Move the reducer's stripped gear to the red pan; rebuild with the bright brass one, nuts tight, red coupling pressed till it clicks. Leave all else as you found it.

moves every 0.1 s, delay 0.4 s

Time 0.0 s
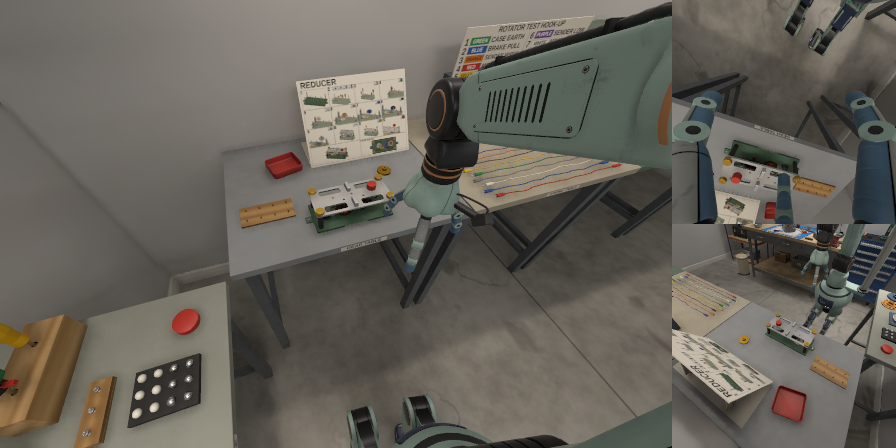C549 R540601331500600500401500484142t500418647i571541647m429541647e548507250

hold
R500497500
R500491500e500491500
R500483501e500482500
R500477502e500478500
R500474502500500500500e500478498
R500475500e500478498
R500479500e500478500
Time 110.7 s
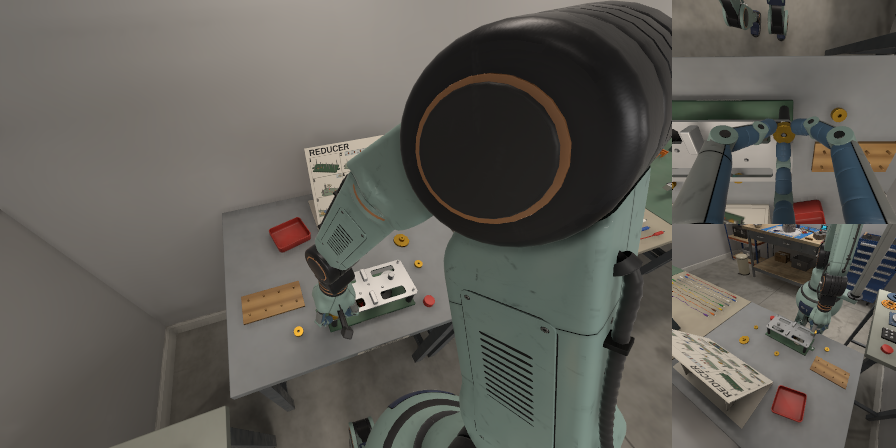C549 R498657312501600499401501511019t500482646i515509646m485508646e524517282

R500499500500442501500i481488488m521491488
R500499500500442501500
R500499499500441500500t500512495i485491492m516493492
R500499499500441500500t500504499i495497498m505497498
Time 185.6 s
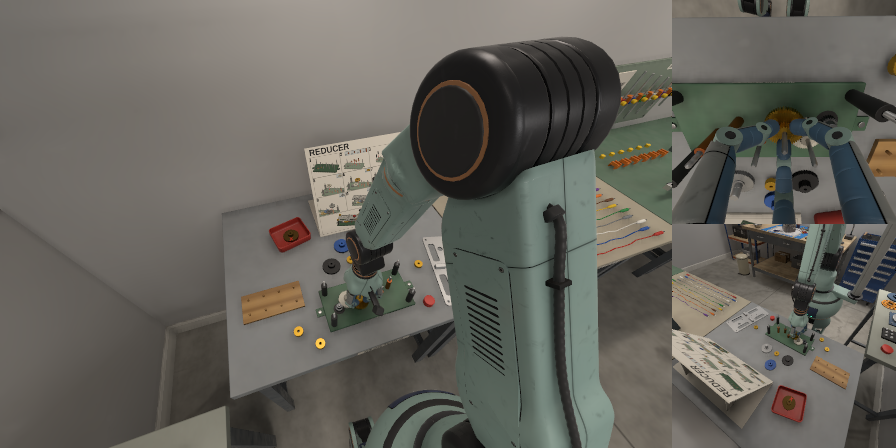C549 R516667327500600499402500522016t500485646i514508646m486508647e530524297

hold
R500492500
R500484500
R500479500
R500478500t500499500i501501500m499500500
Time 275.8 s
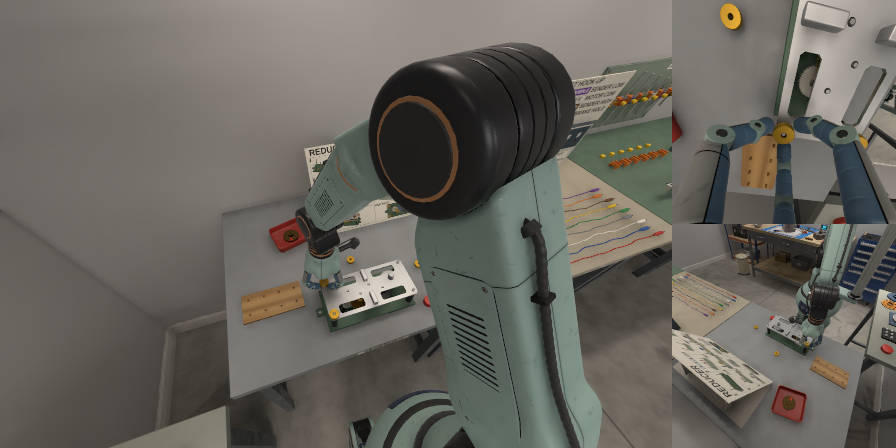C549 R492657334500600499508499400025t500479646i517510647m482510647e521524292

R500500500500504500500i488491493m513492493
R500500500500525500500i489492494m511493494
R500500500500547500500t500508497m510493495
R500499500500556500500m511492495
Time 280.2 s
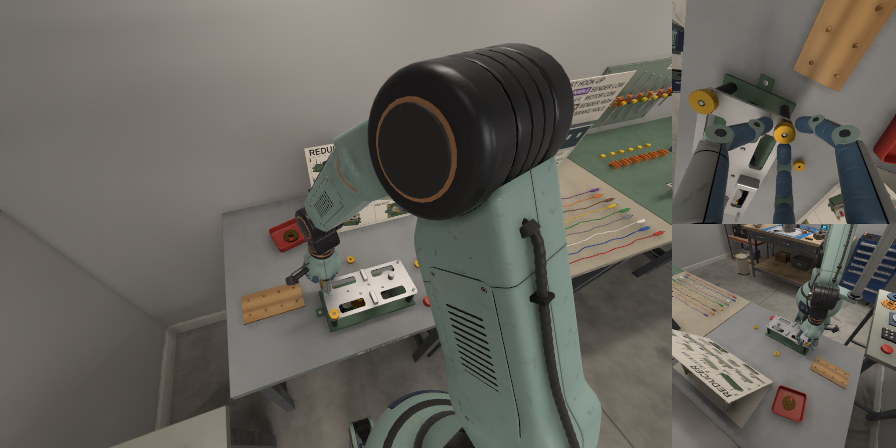C549 R491657334501600499468501595030t500477647i520512647m480512646e521524292

R500500500500442500500
R500500500500442500500
R500500500500441500500
R500500500499442500500
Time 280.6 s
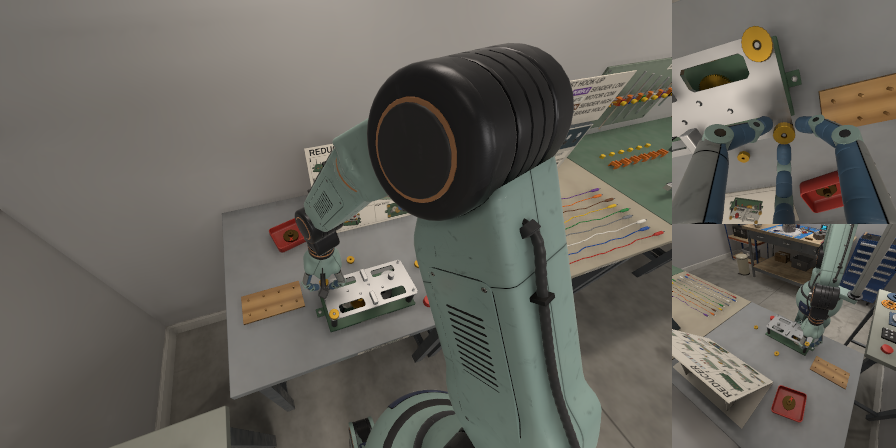C549 R491657334501600499406501534031t500476647i520512647m480512646e521524292

R500500500499442500500
R500500500500441500500
R500500500500441501500t500505500i496497500m504498500
R500500500500442501500
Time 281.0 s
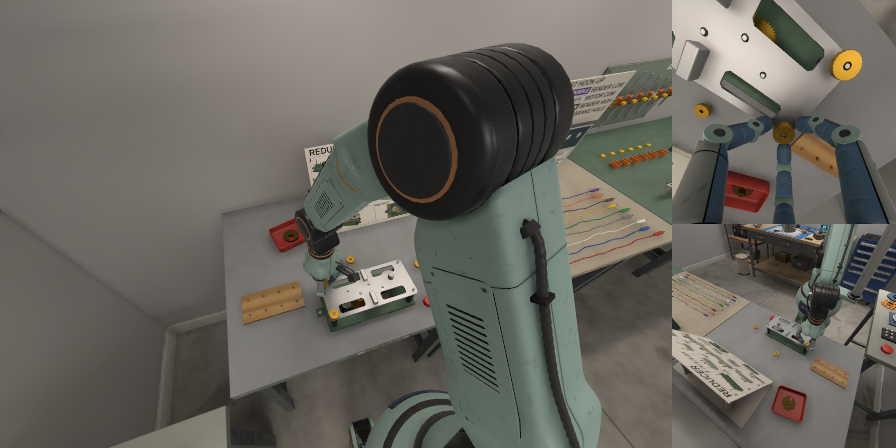C549 R491657334500600500414500448031t500476647i520512647m480512646e521524292

R500500500500445500500t500505500i496497500m504498500
R500500500500467500500t500505500i495498500m504498500
R500500500500489500500t500501500i499500500m504497500
Rt500501499i498498499m501499500
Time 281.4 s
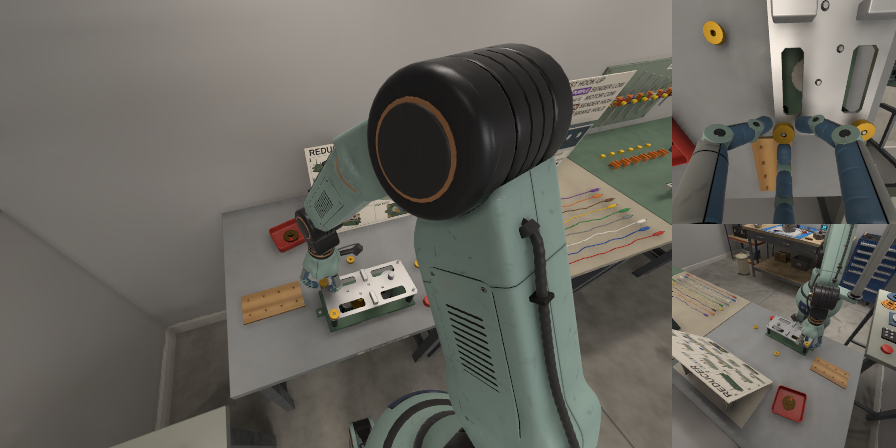C549 R491657334500600499486499401030t500477647i519511647m480512646e521524293

Rt500506497i493494496m507496496
R500500500500504500500t500511495i488492493m512494493
R500500500500525500500
R500500500500547500500
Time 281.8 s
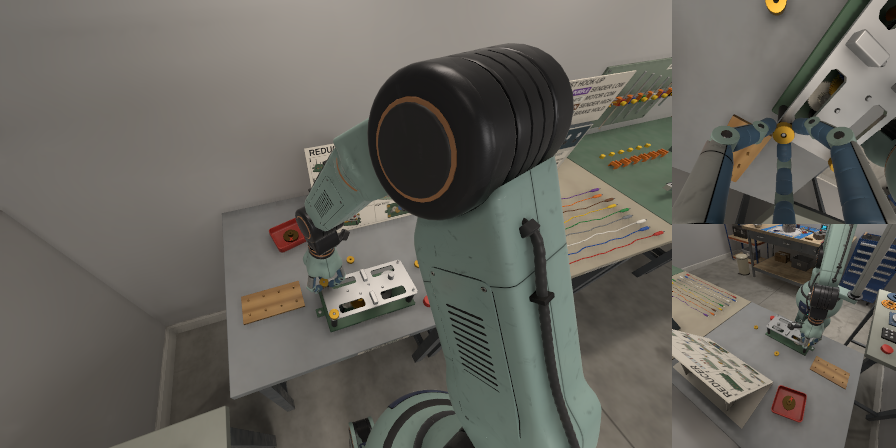C549 R491657334500600499538499408022t500481647i516510647m484510647e521524293

R500500500500557500500i488493494m510492495
R500499500500558500500t500511495i486492493m511491493
R500499500500558499500t500513494i484491491m513490492
R500500500500559499500m514489492
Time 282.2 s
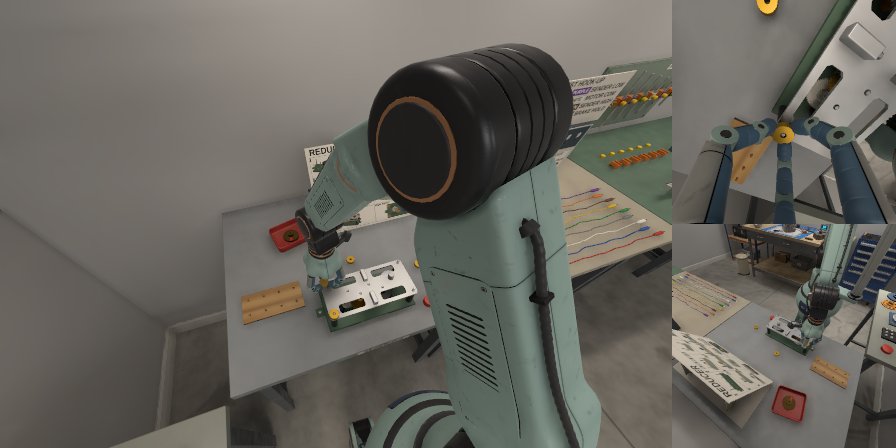C549 R491657334500600499523499403020t500482646i515509646m485510646e521524293

R501500500500559500500
R501499500500559500500i484490491
R501499500500559500500
R501500500500559499500
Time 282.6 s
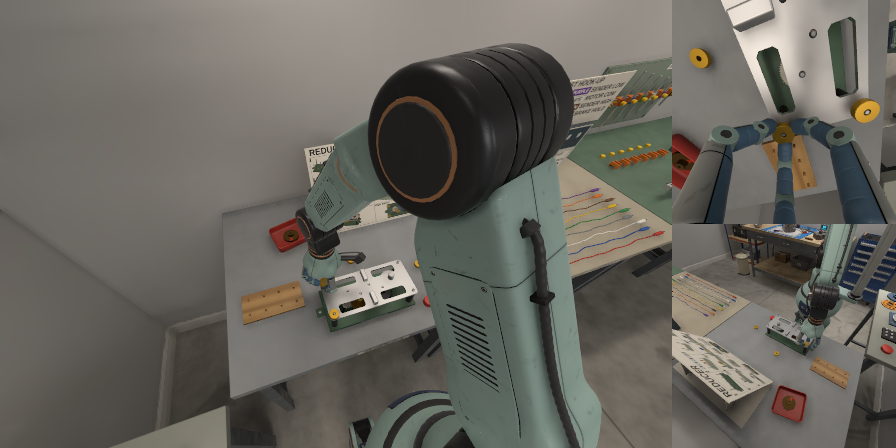C549 R491657334500600499440499420019t500482646i515509646m486510646e521524293

R501500500500559499500
R501499500500559500500
R501499500500559500500
R501500499500559500500
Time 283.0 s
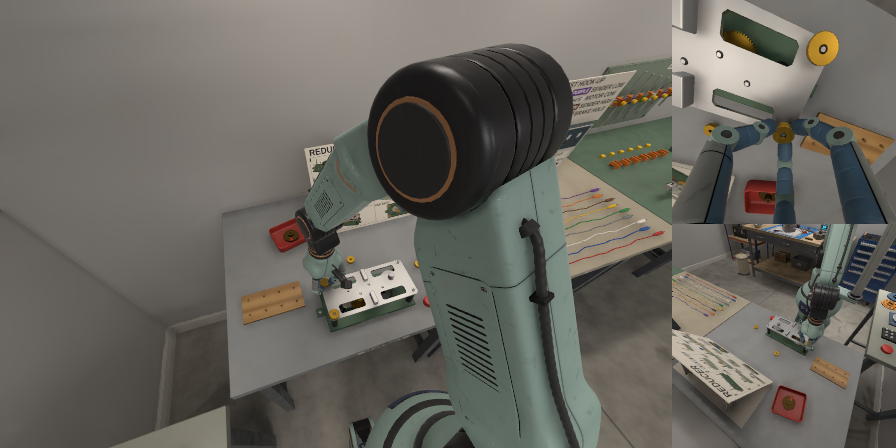C549 R491657334500600499400500496019t500482646i515509646m486510646e521524293

R501500499500559500500m513488491
R501499499500558500500
R501499499500559499500
R500500499500559499500
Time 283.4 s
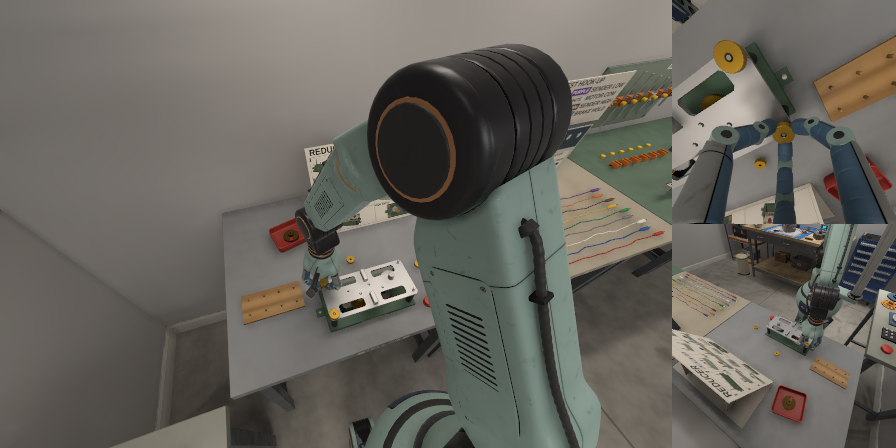C549 R491657334500600499434501575019t500482646i515509646m486510646e521524293

R500500499500559500500
R500499499500559500500
R500499499500559500500m512487492
R500500499500559500500
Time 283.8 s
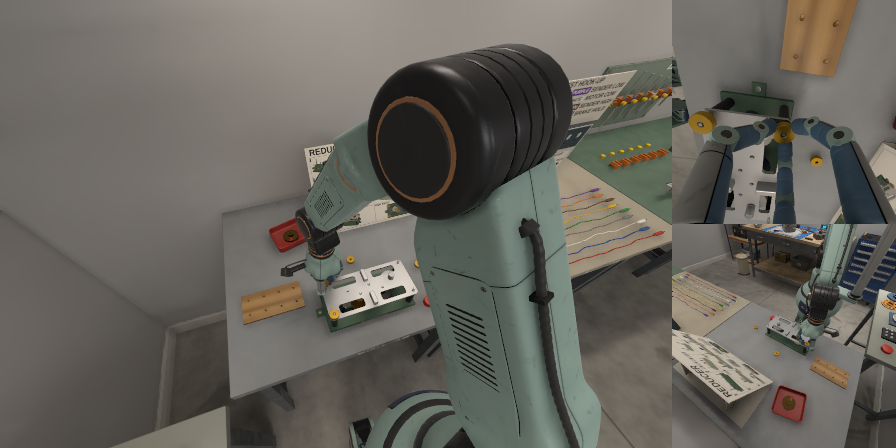C549 R491657334501600499518501598019t500482646i515509646m486510646e521524293

R500500499500559500500
R500499500500558499500t500510496i488493494m510491494
R500499500500558499500t500503498i496497498m503497498
R499500500500550500500t500499500i501501500m499501500
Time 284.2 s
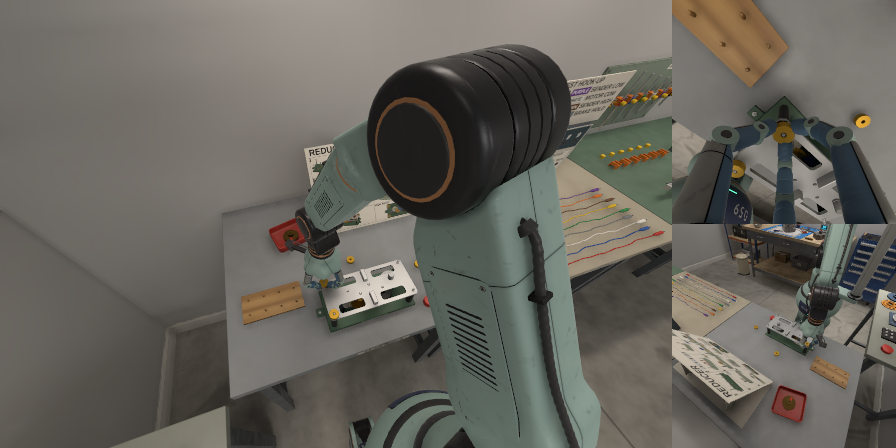C549 R491658334500600499588500548019t500482646i515509646m486510646e521524293

R500500500500509500500t500497500i503502500m498502500
R500500500500465500500t500496500i503502500m497502500
R500500500500445500500
R500500500500441500500i502501500m498501500
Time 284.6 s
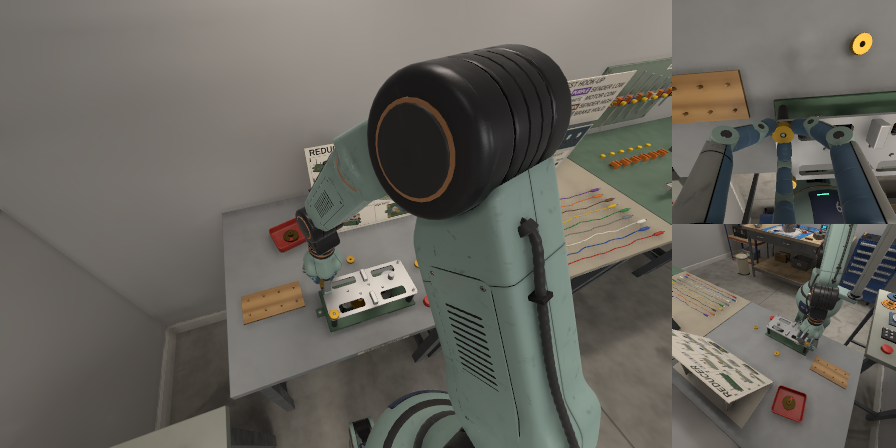C549 R492657334500600499592499461020t500481647i515509646m485509646e521524293

R500500500500441501500m498500500
R500500500500441501500m498500500
R500500500500442500500i501500500
R500500500500442500500
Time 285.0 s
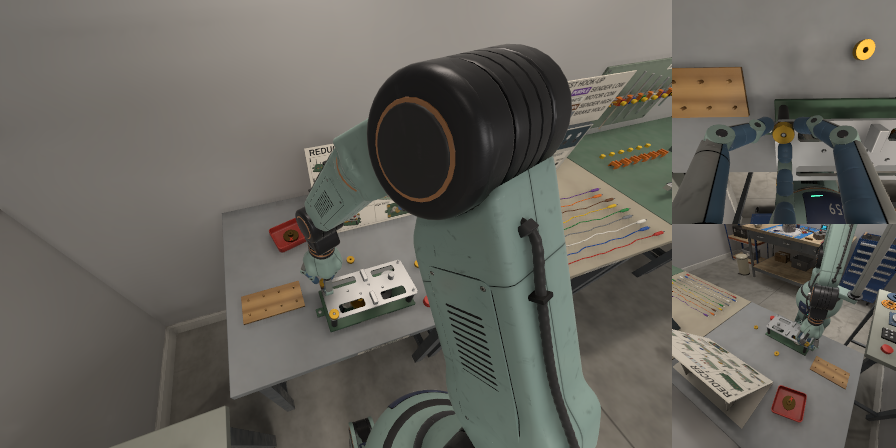C549 R492657334500600499599499488027t500477647i519511647m483512646e521524293

R500500500500442500500
R500500500500441500500
R500500500499441500500
R500500500499442500500
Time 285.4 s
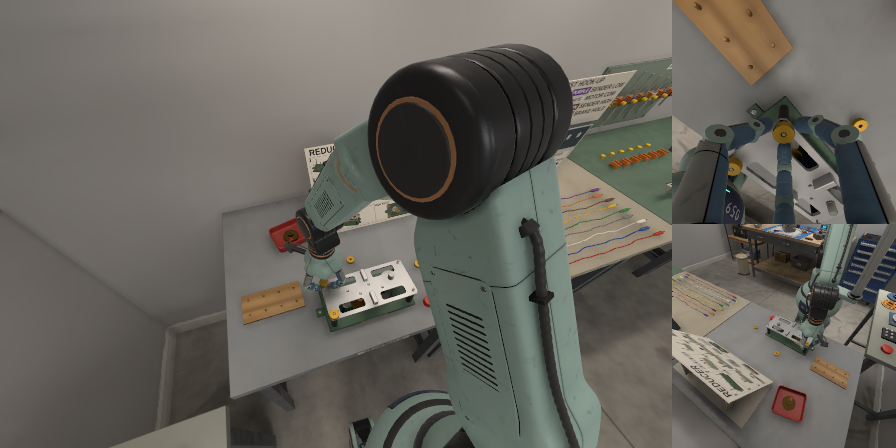C549 R491657334500600499571500571030t500477646i520512647m481512646e521524293

R500500500500441500500
R500500500500441501500
R500500500500442500500
R500500500500441500500
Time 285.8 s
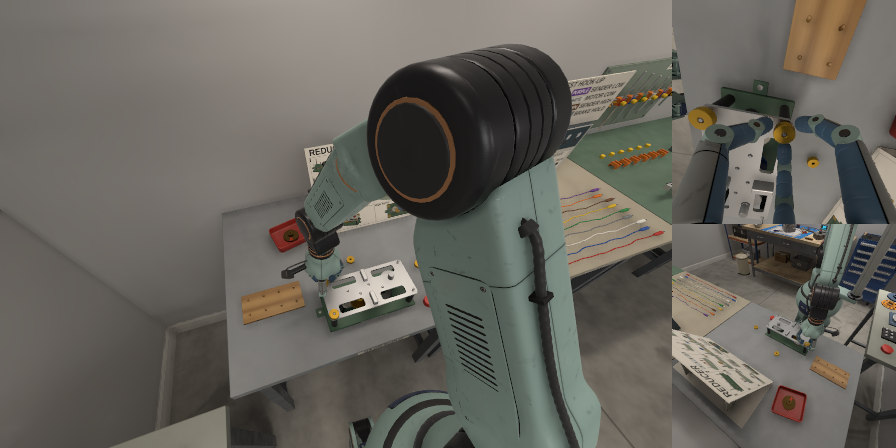C549 R491657334501600499490501599030t500477646i520511647m480512646e521524293

R500500500500442500500
R500500500500441500500
R500500500500441500500
R500500500500442500500
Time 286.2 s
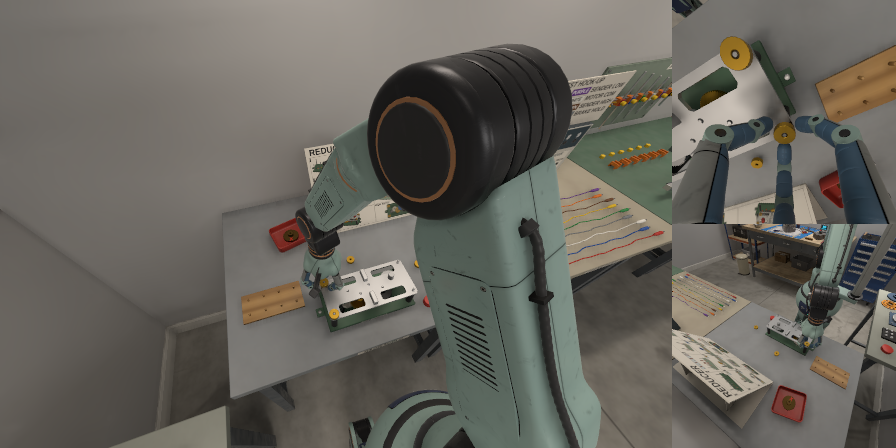C549 R491657334501600499416501554030t500477646i520511647m480512646e521524293

R500500500500442500500
R500500500500442500500
R500500500500442500500
R500500500500441500500t500505500i496498500m503497500
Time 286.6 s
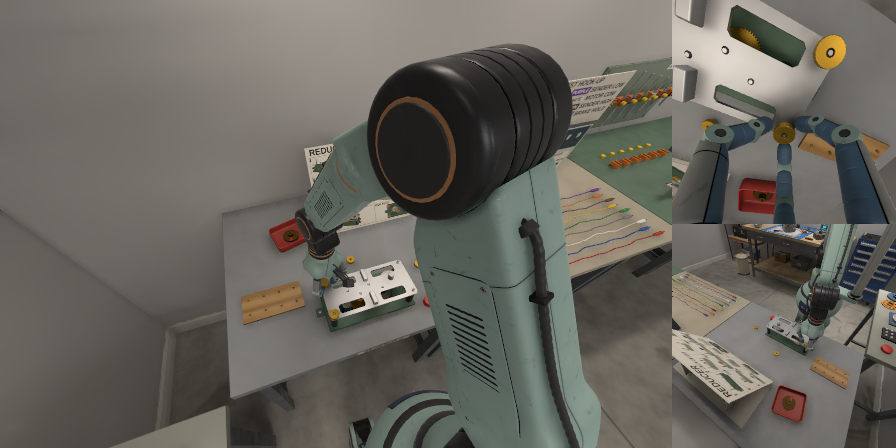C549 R491657334500600500405500468030t500477646i520511647m480512646e521524293

R500500500500442500500
R500500500500445500500t500505500i496498500m504498500
R500500500500467500500t500505500i495497500m504498500
R500500500500489500500t500500499i500499500m504498500
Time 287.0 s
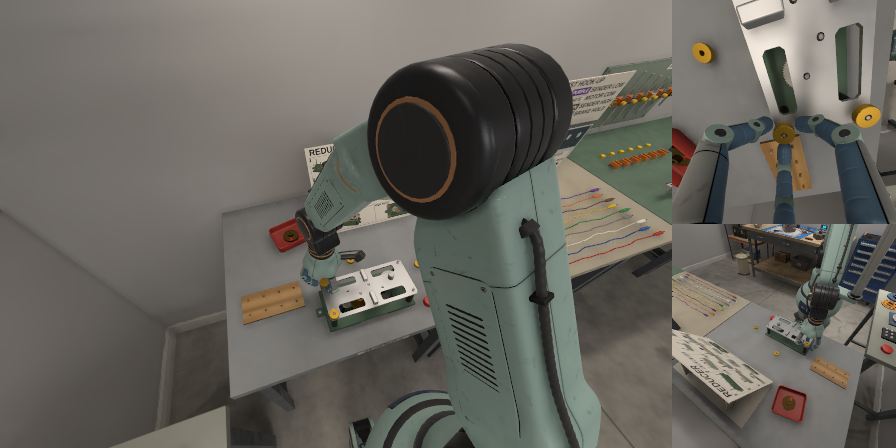C549 R491657334500600500465500406030t500477646i520511647m480512646e521524293

Rt500504498i496497498m504498498
Rt500509496i490494494m510494494
R500500499500504500500t500510496i488493494m512494494
R500500499500525500500m511494494
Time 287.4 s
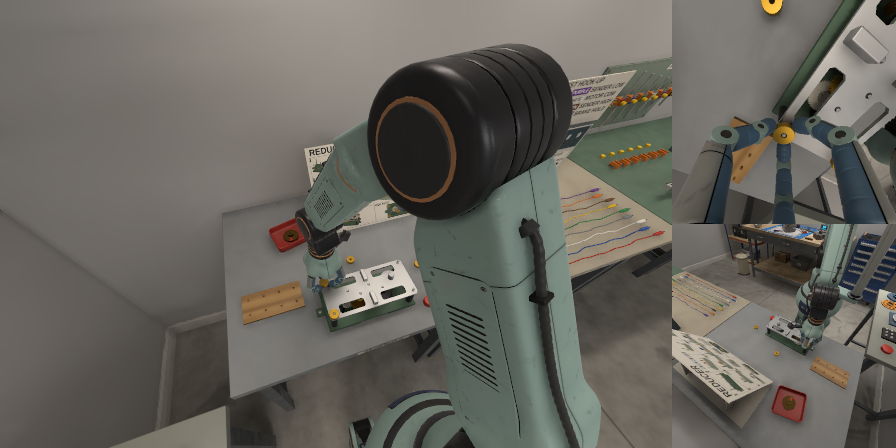C549 R491657334500600500537499407022t500481647i517510647m483510647e521524293

R500500500500547500500
R500500500500557500500t500510495i487495493m511493493
R500499500500558500500t500512495i485494493m513491493
R500499500500559500500t500513494i483493491m514490492
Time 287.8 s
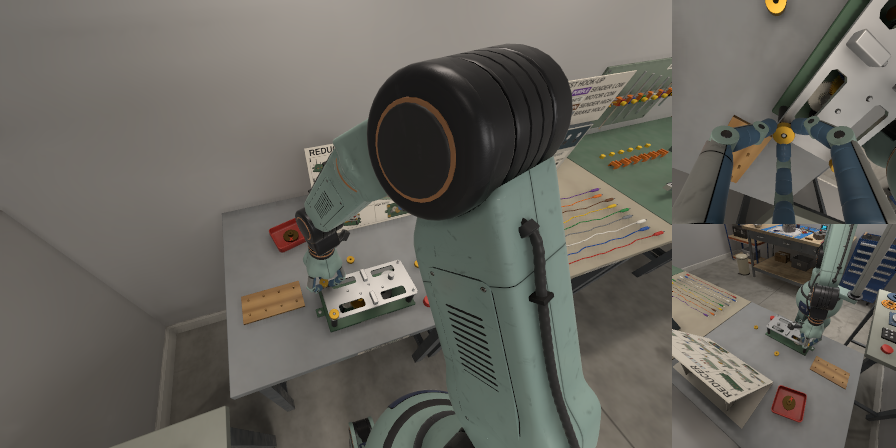C549 R491658334500600500536499407020t500482646i516509646m484509646e521524292

R500499500500560500500
R500499500500559500500
R500500500500558500500
R500500500500558500500
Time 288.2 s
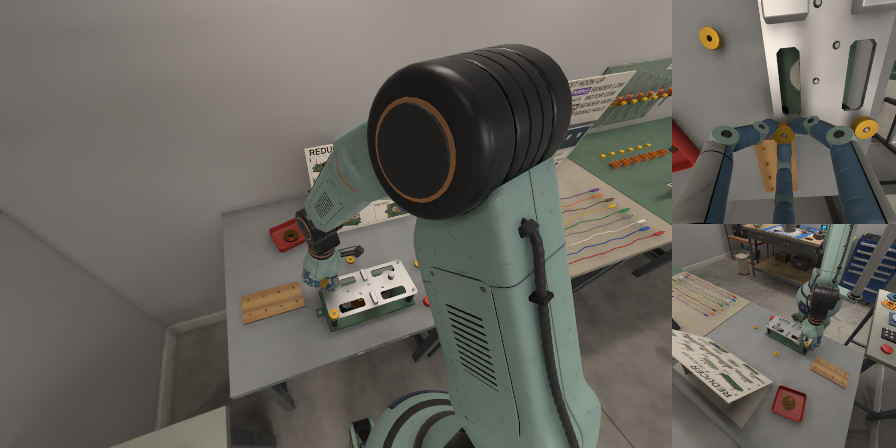C549 R491658334500600500460500408019t500483646i516508646m484509646e521524293

R500499500500559500500
R500499500500559500500
R500499500500559500500
R500499501500558500500
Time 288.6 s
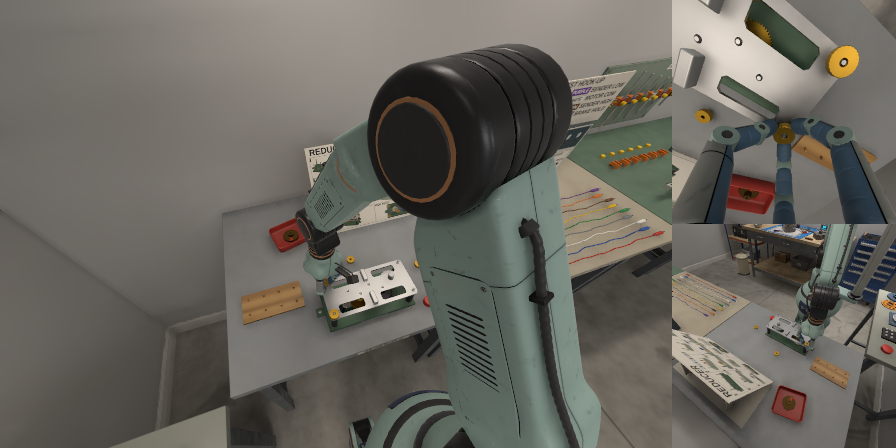C549 R492658334500600500403500475019t500483646i515509646m484509646e521524293

R500499501500559500500
R501499500500559500500
R501499500500558500500
R501499500500558500500
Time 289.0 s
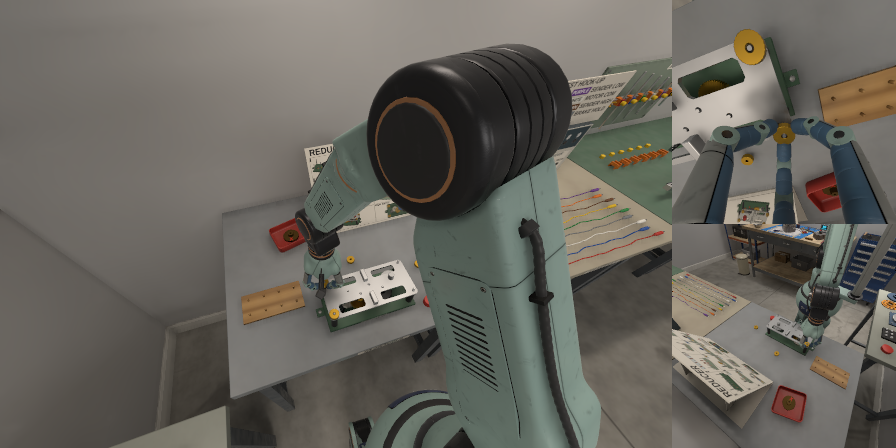C549 R491658334500600499420501560019t500483646i515509646m484509646e521524293

R501499500500559500500i483494491m514489491
R501499500500559500500
R501499500500559500500i481496491m513487491
R500499500500559500500
